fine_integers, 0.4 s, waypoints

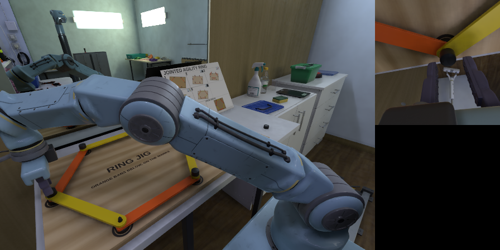R 534 477 73, 0 0 -100, -100 0 0, 34. Base. Camera 25 400 399, 70 -56 -44, -63 -77 -3
53357,47713,7337,22219,-22190,-37,3360,0,0,0

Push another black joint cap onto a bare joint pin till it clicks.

50861,33967,10205,22208,-22202,-29,3360,0,-13,0
